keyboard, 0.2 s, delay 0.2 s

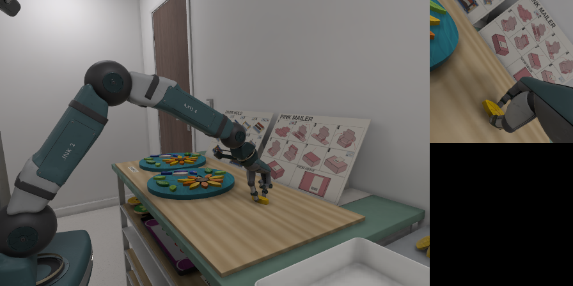R 138 329 858, 5 99 -9, 78 1 63, 10, tips 15 28 124, 16 62 126, 7 44 71. Base. Camera 362, 0 17 98, 100 3 0

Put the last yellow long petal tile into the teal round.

> s1 i6 e10 j4 x10 middle 0 0 -1
